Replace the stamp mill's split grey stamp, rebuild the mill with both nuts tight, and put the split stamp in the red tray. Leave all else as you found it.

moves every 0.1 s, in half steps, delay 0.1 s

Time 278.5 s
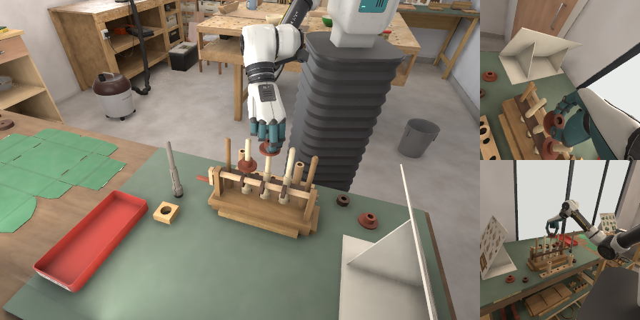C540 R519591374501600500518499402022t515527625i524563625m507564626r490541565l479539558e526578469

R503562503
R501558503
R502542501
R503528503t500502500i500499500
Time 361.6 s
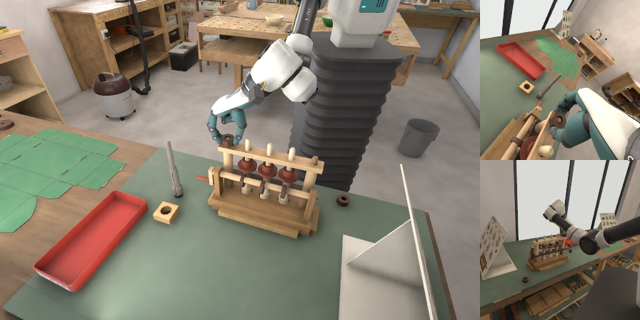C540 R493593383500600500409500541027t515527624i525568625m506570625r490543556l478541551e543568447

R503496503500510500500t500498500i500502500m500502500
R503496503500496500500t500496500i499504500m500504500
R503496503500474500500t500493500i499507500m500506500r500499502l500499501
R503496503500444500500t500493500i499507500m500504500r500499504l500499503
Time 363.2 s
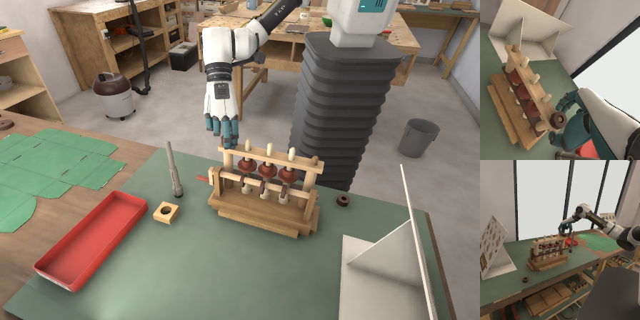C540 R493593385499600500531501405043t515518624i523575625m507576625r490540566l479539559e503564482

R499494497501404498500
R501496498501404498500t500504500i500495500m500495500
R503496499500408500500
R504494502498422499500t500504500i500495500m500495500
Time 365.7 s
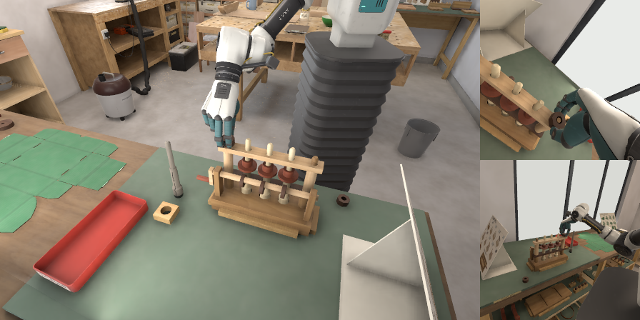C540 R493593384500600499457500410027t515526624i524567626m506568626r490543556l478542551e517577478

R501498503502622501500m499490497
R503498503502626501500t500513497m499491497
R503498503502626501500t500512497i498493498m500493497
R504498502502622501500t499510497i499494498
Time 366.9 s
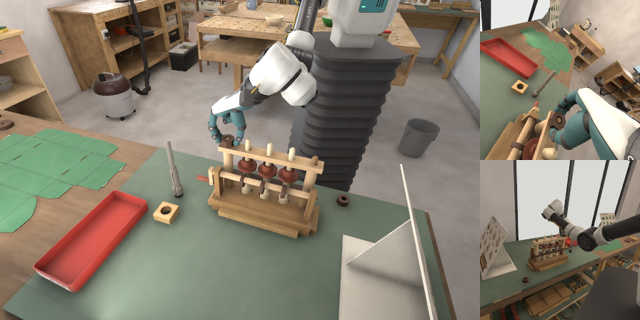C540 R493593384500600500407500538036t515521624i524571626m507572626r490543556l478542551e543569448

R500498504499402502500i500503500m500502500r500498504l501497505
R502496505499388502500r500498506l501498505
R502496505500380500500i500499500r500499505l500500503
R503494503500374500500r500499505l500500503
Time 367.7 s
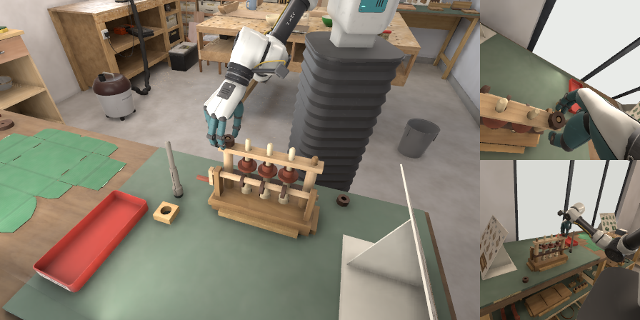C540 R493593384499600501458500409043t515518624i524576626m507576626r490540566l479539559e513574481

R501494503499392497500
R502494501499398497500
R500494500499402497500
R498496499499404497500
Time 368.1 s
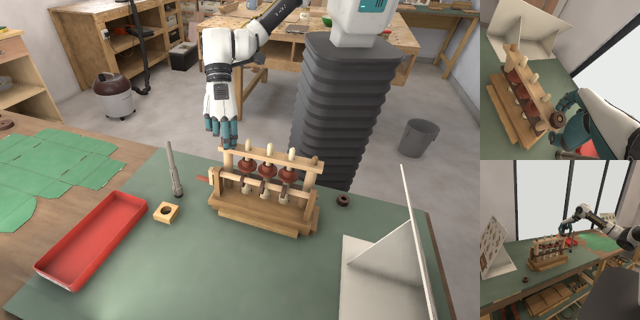C540 R493593385499600501530501404043t515518624i524576626m507576626r490540566l479539559e503564481

R498494499499404497500t500501500i500498500m500498500
R501494498500404500500t500505500i500494500m500494500
R503494499500410500500
R504496502500432500500t500505500i500494500m500497500
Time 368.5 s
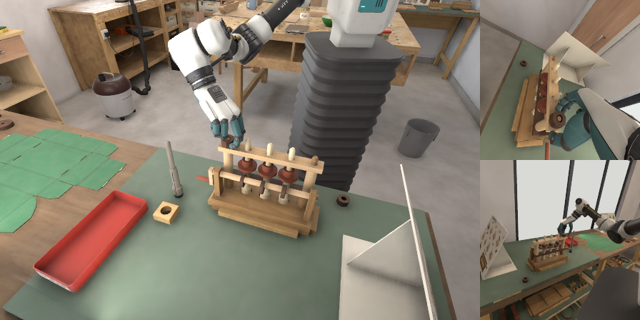C540 R492593384499600500581500442038t515520624i524573626m507573626r490540566l479539559e509557462

R505496504500464500500t500504500i500500499m500500499
Rt500504500
Rt500504500i500502500
R502494505500500500500t501512497i499491499m499492498r500500499l500500499
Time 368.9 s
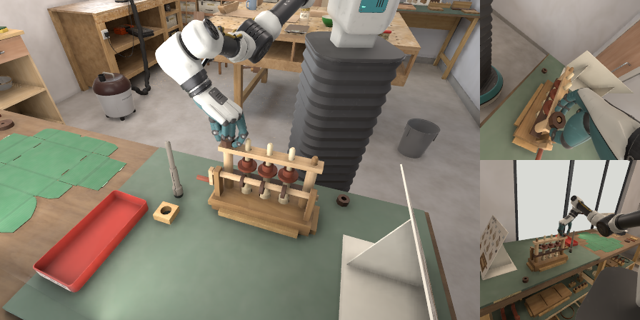C540 R493593384500600500593500462032t515525624i524572625m507572625r490540566l479539559e511554457

Rt502524492i498484497m499486496r500500497l500500497
R504496502t503531487i498481495m499481493l501500497
Ri498484495r500500497
Rt503530488i498484495m500483494r500500497l501501498
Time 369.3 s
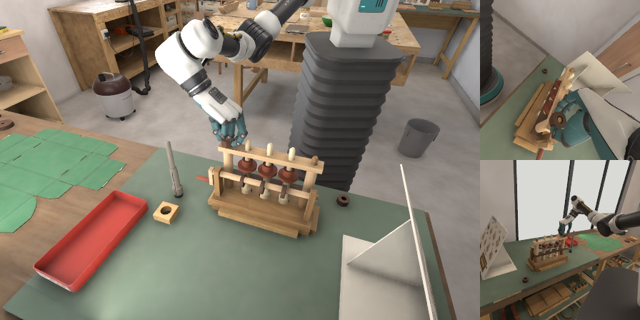C540 R493593384500600500593500462026t516528624i524568625m506569625r490540563l479539556e511554457

R502494501499508502500t502527490i498485496m500484495l501501498
R502496501499536502500t502524491i498486496m500485495r500500497l500500498
R504496502499568502500t501521493i498489497m499487496r500500497l500500498
R503496503500588500500t500516495i498491498m499490497l500500498
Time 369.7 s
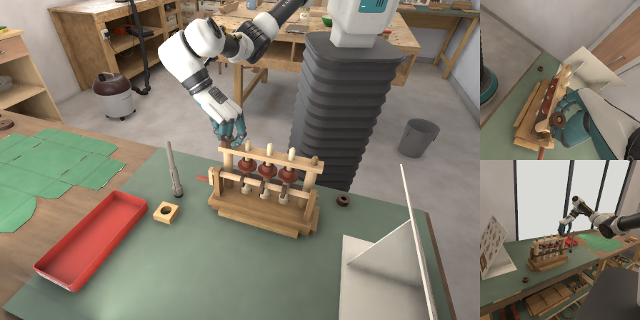C540 R493593384499600500582501443026t516527624i524567625m507569625r490540559l479540554e508558465

R504496502498596499500t499512497i499493499m499492498r500501498l500501498
R504496502498598499500t499510498i499494499m500493498r500501498l500501498
R505496502498600499500t499509498i499495499m500494498
R504498502500598500500t500508498i499496499r499501499l500501499
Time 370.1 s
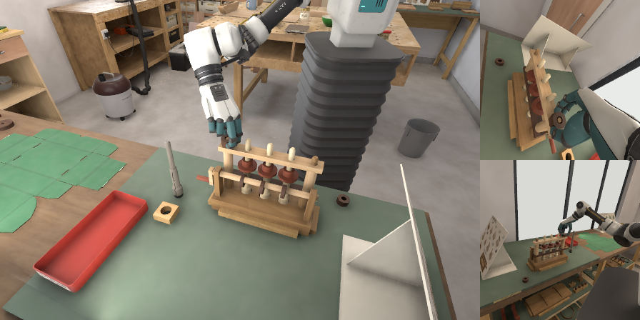C540 R493593384500600500529500404027t515526624i524567626m507569626r490541557l479541552e503564482

R504498500500602500500
R504498500500608500500t501510498i499495499r499502499
R504496502499612502500t502513497i499494499m500492498
R502496501499616502500t502515496i499493498m499491497
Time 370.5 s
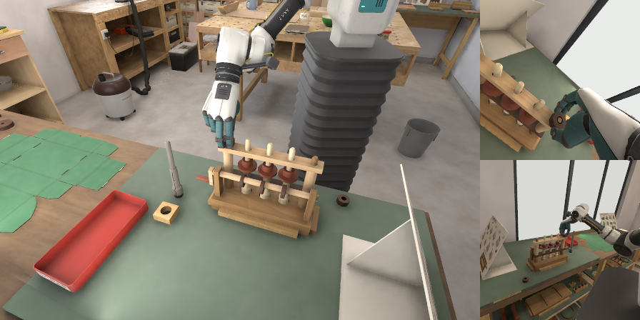C540 R494593384500600500458500409027t515526624i524568626m507570625r490542556l478542551e515576480

R502498501500618500500
R502498501502624501500t501513496
R502498501502626501500m500492498
R502496501502626501500t501514496
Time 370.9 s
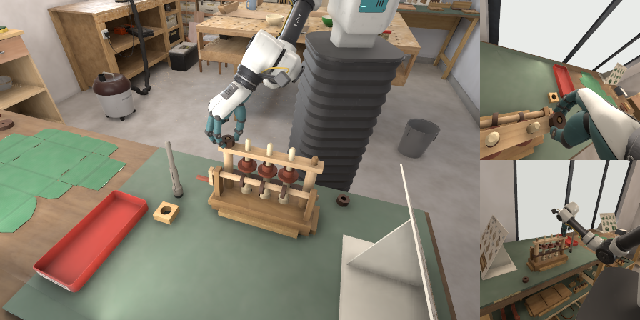C540 R493593383500600499405500469027t516526624i524567625m506569625r490543556l478542551e535579463

R504496502502616501500t501517495i498492498m500491497
R504496502502602501500t501519495m500490497
R503496503502574501500t501509498i499496499m500495498
R503496503502538501500t500499500i501500500m500499500
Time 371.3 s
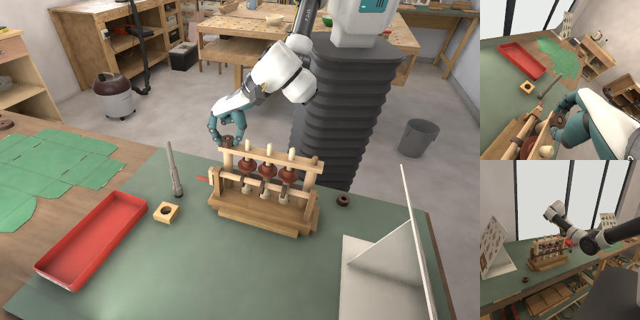C540 R493593383499600499407500538027t515527624i524567625m506569625r490543556l478542551e543569447

Rt500497500i501502500m500502500
R505496504501498498500t500496500i500504500m500504500
R505496504501478498500t500493500i499508500m500506500r500499502l500499501
R503496503500448500500i499507500m500505500r501497503l500499503
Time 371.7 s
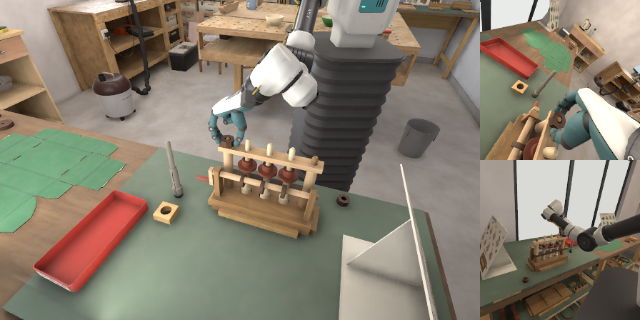C540 R494593384500600500408500538036t515522624i524572625m507573626r490542556l478542551e543568447

R501496503500416500500t500496500m500503500r500498506l500499503
R501496503500394500500i500501500r500499504l501498506
R502496505500382500500m500499500r500500503l500500503
R502496505500378500500i500499500r500500502l500500503
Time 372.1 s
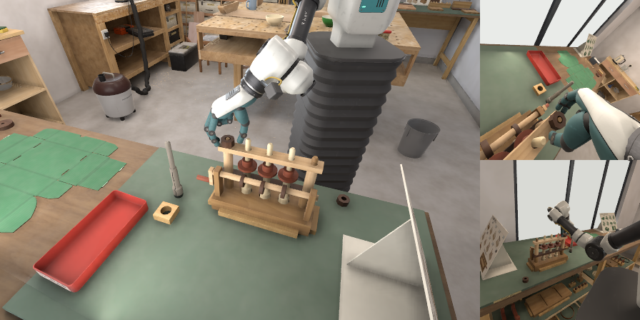C540 R494593384500600501404500473043t515518624i524576625m507576626r490540562l478539557e536579461

R503496503498376499500r500500502l500500502
R504496502498376499500r500500502l501499503
R504496502498380499500r500500502
R503494503498384499500r500500502
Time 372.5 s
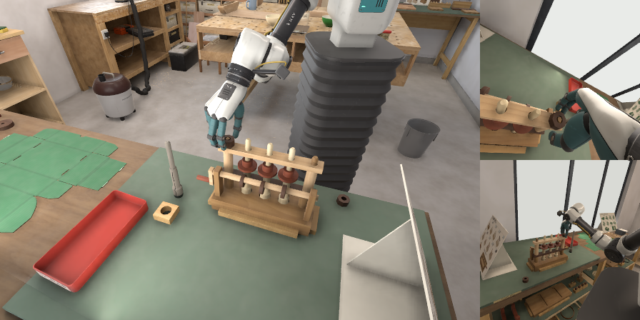C540 R494594384499600501457500410042t515518624i524575625m507575626r490540564l479539559e516576479

R501494503499390497500
R501494503501398498500r500500501
R500494500501402498500
R500494500499404497500
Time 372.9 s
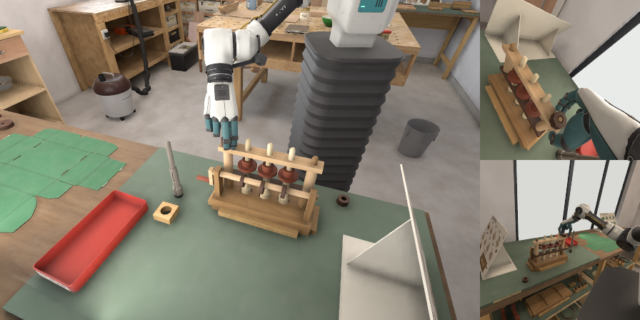C540 R494593385498600501528501404042t515518624i524575625m507575626r490540566l479539560e504565482

R498496499499404497500
R498496499501404498500t500504501i500495500m500494500
R501496498500406500500
R504494500500416500500t500505500i500495500m500494500
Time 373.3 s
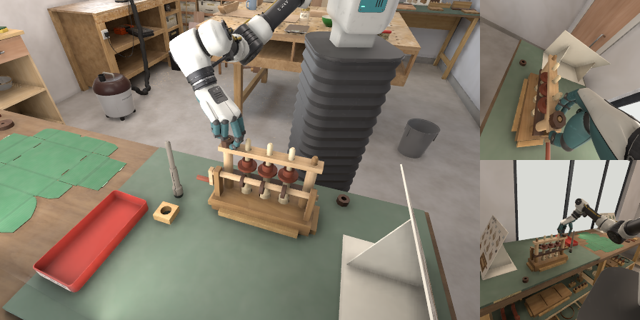C540 R493593384499600500581501441037t515520625i524572626m506572626r490540566l479539560e508559465

R505494502500444500500t500506500i500494500m500500499
R505494504500474500500t500502499i500499499m500498499
Rt501510498i499496499m500495498r500500499l500500499
Rt501520495i499492498m499489497r500500497l500500497
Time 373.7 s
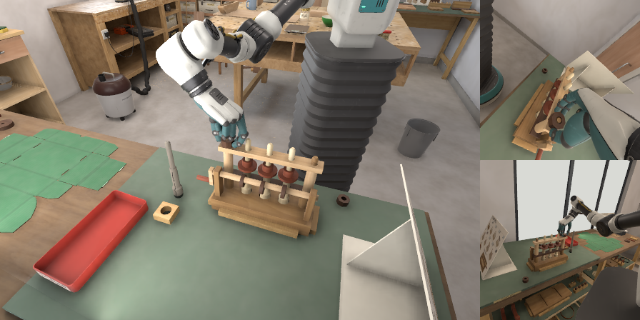C540 R493593384500600500593500463030t515524624i524569625m506569625r490540566l479539560e512554456

Rt502521494i499490498m499489497l501500497
Rt502523493i499489497m499488496r500500497
Rt502521493r500500497l501501497
Rt501520494i499491498m500489496
Rt501518495i499492498m500490497r500500497
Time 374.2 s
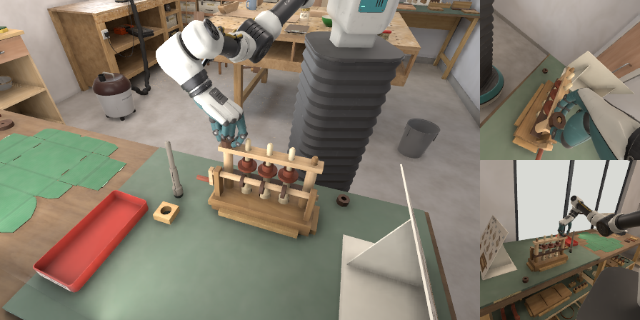C540 R493593384500600500593500463027t515526624i524567625m506568625r490540561l479540556e512554456

R501496503500518500500t501517495i499493498m500491497r500501497l500500498
R501496503500548500500t501516496i499494498l500500498
R500496504500576500500t501514496m500492497r500501498l500500498
R502496505500592500500t500516496m500491497r500501498l500501498
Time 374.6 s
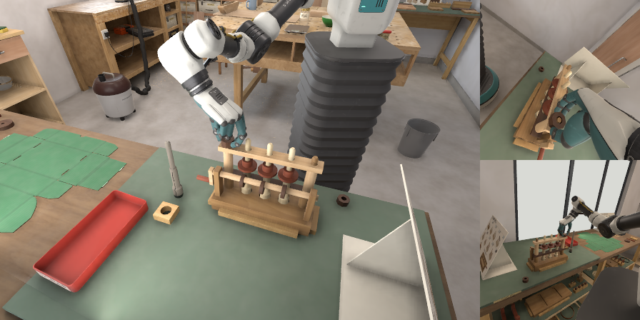C540 R493593384500600500584501445027t516526624i524567625m506568625r490541558l479540553e507559466

R503496503498598499500t501518495i498492498m500490496
R503496503498600499500t502521494i498490498m499488496r499501499
R504496502498600499500t502521493r499501499l500501499
R504496502499600502500t502521493m499487495
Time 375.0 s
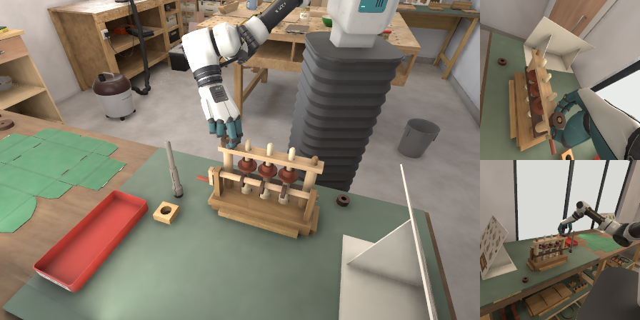C540 R493593384500600500524500403027t515527624i524568625m506569625r490542556l478541551e503565482

R504498502499604502500r500501499
R504496502500608500500t502519494m500488495
R502496501500614500500
R502496501502616501500t502518495i499491497m500489496r500501500
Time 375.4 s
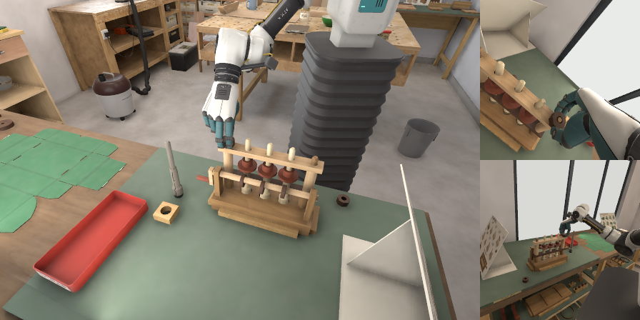C540 R493593384500600499462500408027t515527624i524568625m506569625r490543556l478542551e516577479

R502496501502620501500t501518495
R502496501502622501500
R502496501502622501500t501519494
R502496501502618501500t501520494m500489496
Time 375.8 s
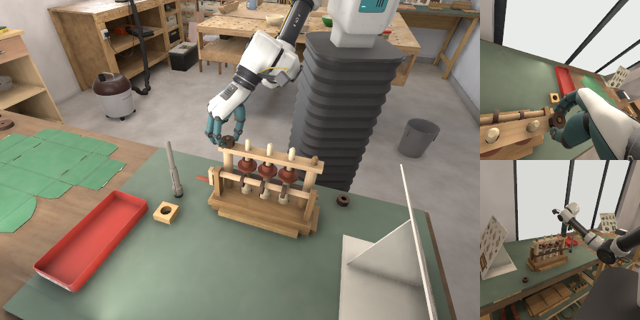C540 R493594384501600499406500465027t515526624i524567625m506568625r490543556l478542551e536579461

R502496501502604501500t502521494i498491498
R504496502502582501500m500488496
R504496502502546501500m499488496
hold
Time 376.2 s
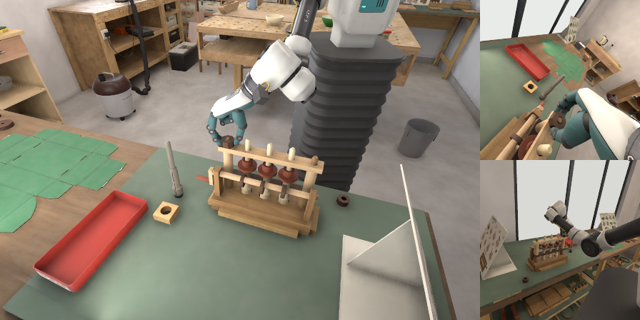C540 R493594383500600500404500529027t514526624i524567625m507568625r490543556l478542551e543570449

R503496503t503520494m499488496
R503496503500500500500
Rt502519495i499492498m500489496
hold
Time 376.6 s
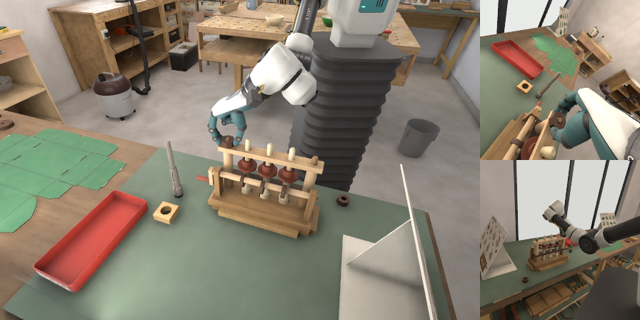C540 R493594383500600500405500532027t515526624i523567625m506568625r490543556l478542551e543570448

Rt502518495
hold
Rt502516496i499493498m500491497
R504494502t501507498i499497499m500496498
R504494502500502500500t500499500i500501500m500501500
R504494500500500500500t500497500i500502500m500502500
R504494502500496500500t500495500i500504500m500504500
R504496502500478500500t500493500i500506500m500506500r500499502l500499501
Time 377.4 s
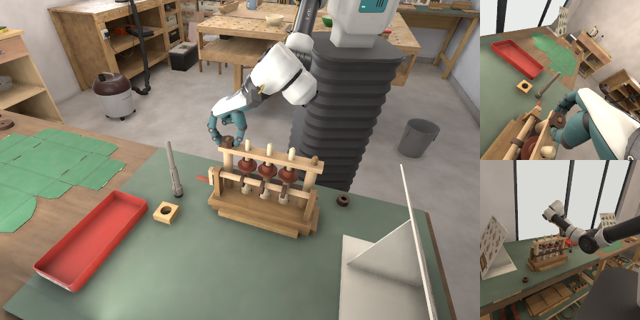C540 R494593383500600500405500531033t515523624i524570625m506572625r490543556l478542551e543570448

R503496503500454500500t500495500i500507500m500506500r500498506l501498505
R501496503500438500500i500503500m500503500r500499504l500499504
R500496504500432500500t500503500i500498500m500498500r500498508l501498507
R503496503500432500500t500506500i500490500m500490500
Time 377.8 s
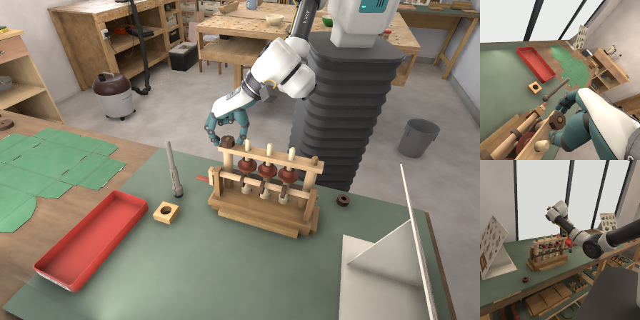C540 R494593383500600501400500495042t515519624i524575625m506576625r490541561l478540556e540576456

R503496503497432501500t500505500i500496500m500495500
R504496502497450501500t500504500i500495500m500495500
R503496503500474500500t500503500i500501500m500501500
R504496502t500503500m500501500
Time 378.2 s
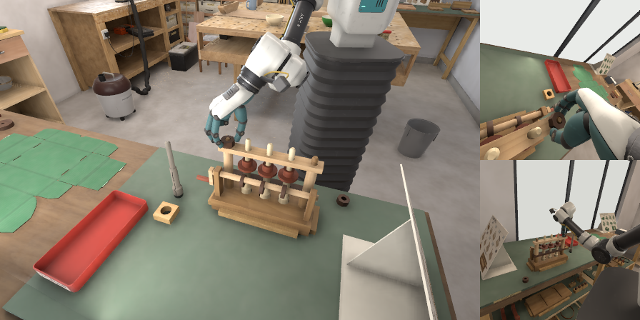C540 R493593384500600500408500461031t515524624i524570625m506570626r490540566l479539559e534580464

Rt500506499i499496499m500495499
R504498502498518499500t501516496i499490498m499490497r500500497l500501498
R502496501498540499500t502518494i499489497m499488496l501500497
R502496501500558500500t503521493i499489497m499488495r500500497
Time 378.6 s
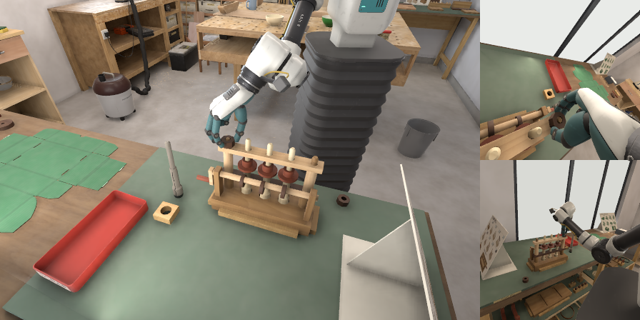C540 R494593383500600500404500472027t515527624i524568625m506570625r490540564l479539558e536579462

R502496501500564500500t503522493r500500497l501501497
R503496503500558500500t504524492i498489497m500487495r500500497l501500498
R503494503500548500500t505527491i498488497m500485495l500500498
R503494503502532501500t506527490r500500497l500500498
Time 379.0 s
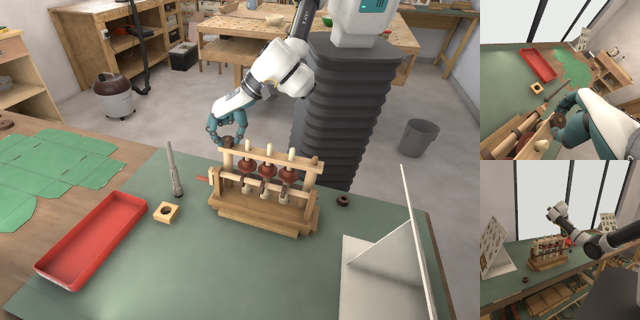C540 R494594383500600500401500511026t513527624i524567625m507570625r490540561l479539555e541574453

Rt505524492i498489497m499486495
R503496503500504500500t502511497i499495499m499493498r500500499
Rt500499500i500501500m500500499r500500502l501500501
R503496503500498500500t500497500i500503500m500502500r500500502
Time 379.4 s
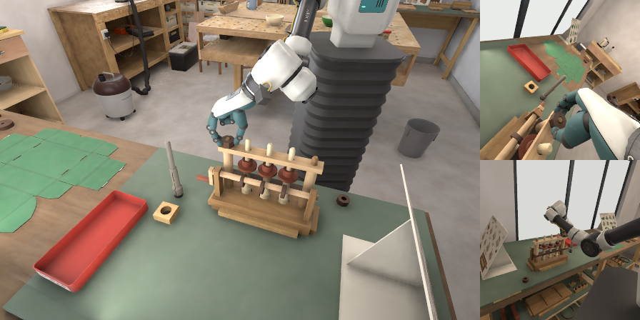C540 R494593383500600500402500517028t513527624i525568625m506571625r490540559l479540553e542573451

R503496503t500496500i500504500m500504500
R503496503500496500500t501492500i499507500m500506500r500500502l500500502
Ri499507500r500500503
Rt502495501i499504500m500501500r499501503
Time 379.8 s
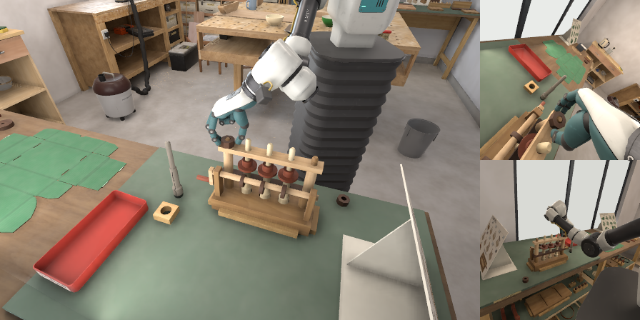C540 R494593383500600500401500515041t513520624i524575625m507577625r491540562l479539556e542573452

Rr499501503l500500502
Rr500500502
Rr500500502l500500502
Rl500500502
R501496503500490500500i500499500r500500501
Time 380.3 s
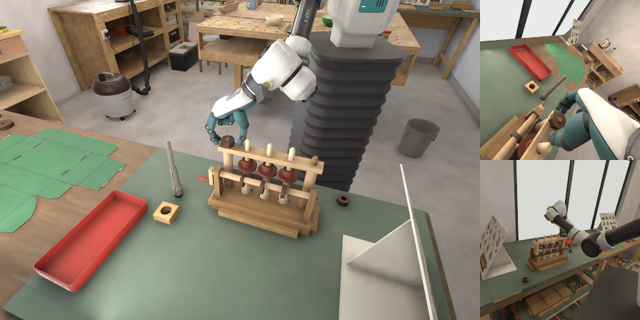C540 R494593383500600500401500515043t515518625i524576625m507576625r490540565l479539558e542573452

R501496503500460500500
R503498503500432500500
R503496503499418502500
R503494503499418502500t500506500i500496500m500495500
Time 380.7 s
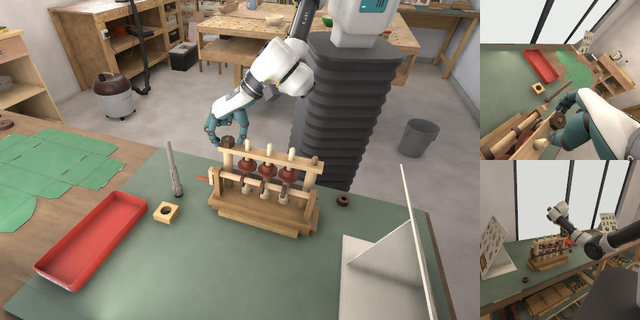C540 R494594383500600501401500484043t515518625i524575625m507576625r490540566l479539559e537578460

R503496503500418500500
R503496503498426499500i500496500m500495500
R503496503498454499500t500505500i500496500m500495500
Rt500504500i500496500m500495500
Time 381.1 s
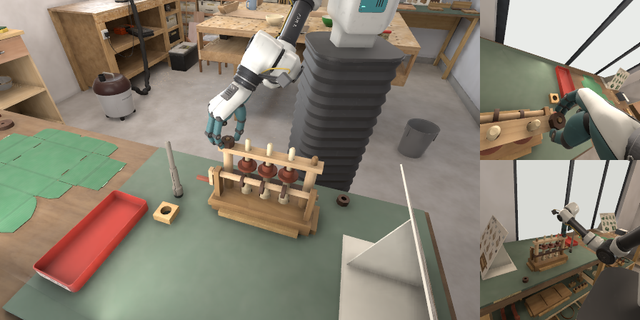C540 R493593384499600500424499435032t515524625i524571625m507570626r490540566l479539559e527580471

Ri500496500m500499500
R504496500500506500500t501509498i500497499m500495498r500500499
R503498499500528500500t502521494i499492498m499489496r500500497l500500498
R502498501500548500500t503527490i498489496m499486494l501500497
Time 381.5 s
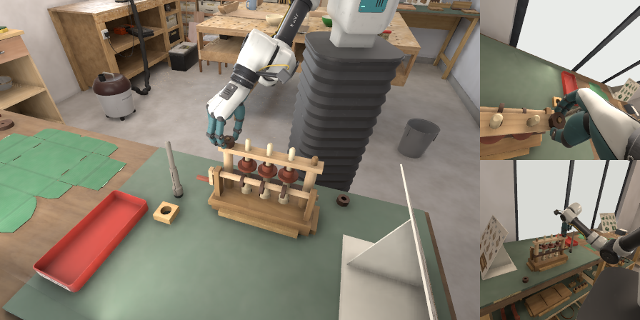C540 R494593384499600500423500436029t514526625i524569625m507570626r490540565l479539559e529580470

R502496501500562500500t504524492i498490497m499487495r500500497
R502496501500564500500m499485495r500500497l501501498
R501496503500556500500t507522493r500500497l500500498
R500496504500542500500t510522493i499492498m499485495r500500497l500500498
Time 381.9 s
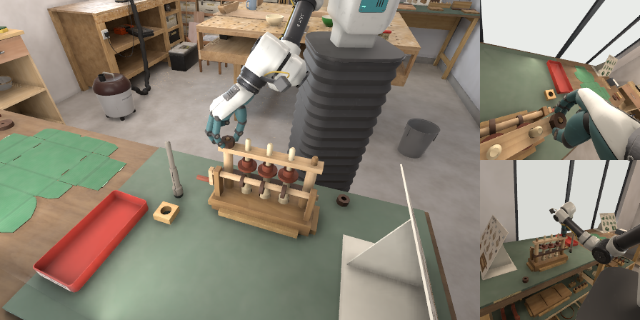C540 R494594383500600500404500471026t509527624i524567624m506571626r490540562l479540556e537579461

R502496505500524500500t512520494i499493499m499487496r500500497l500500498
R502494505500512500500t508514497i499496499m499491497r500500499
Rt502503500i499499500m500498500r500500501l500500501
R502496501500500500500t499498500i499501499m501502500
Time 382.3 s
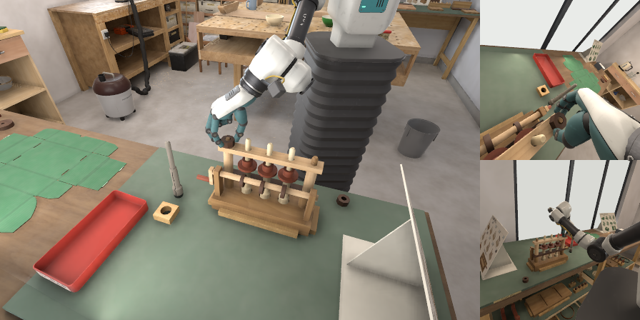C540 R494594384500600500401500485027t510527624i525568625m506569625r490540559l479540554e538578459

R503496499t499496499i499502499m501505500
R503496499500496500500t500492500i500506500m500508500r500500501
Rt504491500i500509501m500507500r500500502l500500502
Rt505494501i500506501m500502500r500501504l500500503
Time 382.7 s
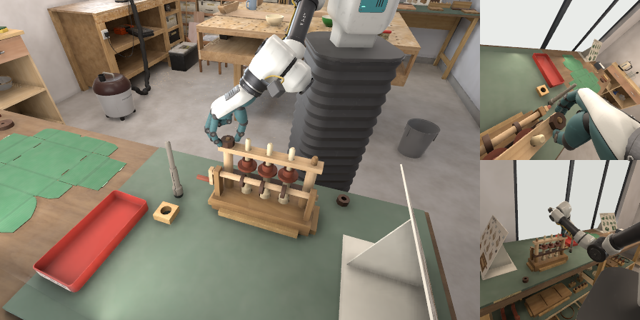C540 R494593383500600500401500483038t509521624i524572625m506576626r490540561l478540555e538578459

R503496503t505498501i500501501
Ri500499500r500500502
Rt502501500r500500502l500500501
hold
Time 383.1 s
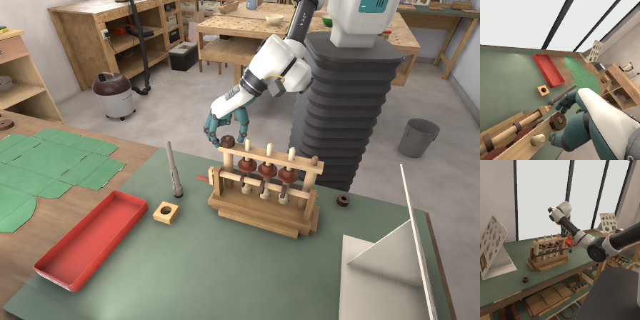C540 R494593383500600500401500483043t515518624i524576625m507576626r491540566l478540558e538578459

Rl500500501
R501482503l501499501
R503464503
R507442503500492500500
R518430504500480500500t500499500i500501500m500501500
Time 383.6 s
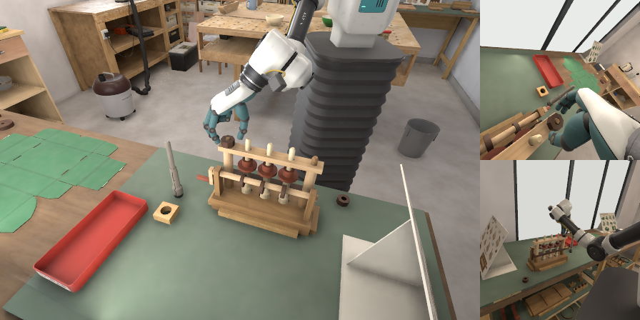C540 R494586383500600500402500480043t515518624i524576625m507576626r491540566l479539559e538576457

R531444505500462500500
R545474507500446500500
R551498507500434500500
R551502507500428500500
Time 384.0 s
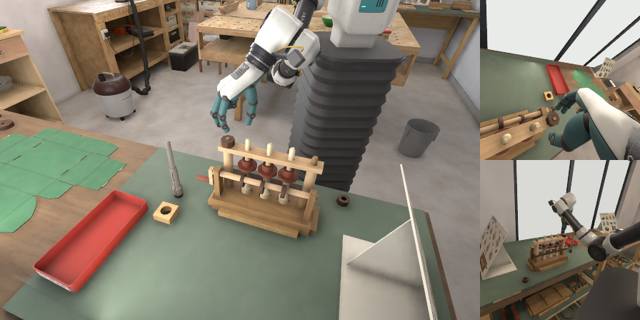C540 R502582384500600500413500450045t515517624i524576625m507577626r491540566l479539559e536579461

R548502506500428500500
R548500506500428500500
R546500505500430500500
R546500505498430499500
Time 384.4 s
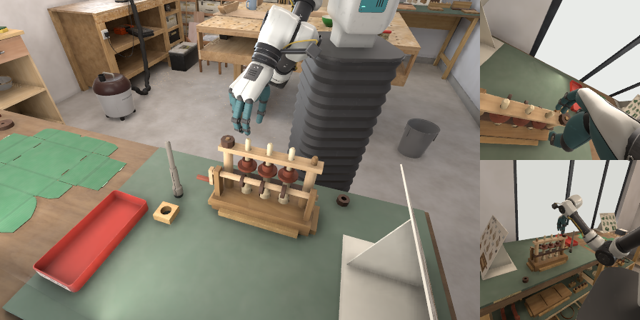C540 R512583385499600500453500412045t515517624i524576625m507577626r491540566l479539559e531582470

R543502506498430499500
R543502506501430498500
R543500506501430498500
R546500505501428498500
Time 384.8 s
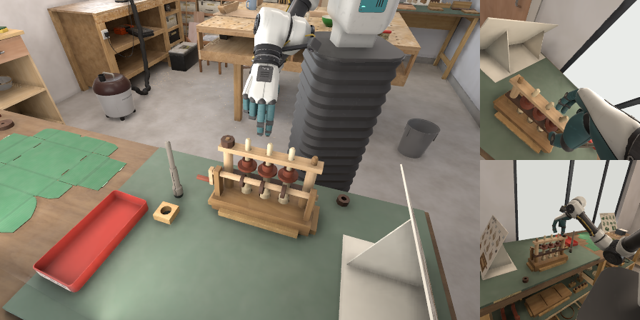C540 R519583386499600500494500400045t515517624i524576625m507577626r491540566l479539559e523580476

R546502505499428497500
R546502505499430497500
R546502505501430498500
R549502504500430500500
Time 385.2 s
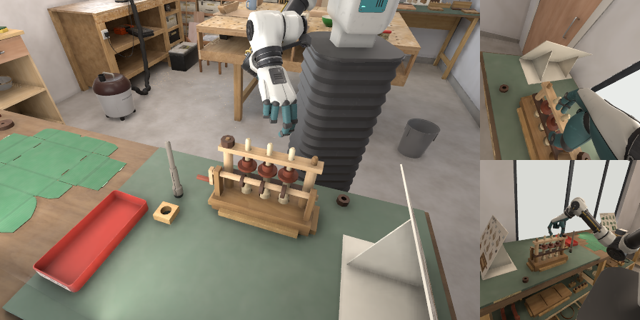C540 R528584387499600500542500409045t515517624i524576625m507577626r491540566l479539559e518577476

R558510501500430500500
R572526499501434498500
R583546495501448498500
R588564488500466500500
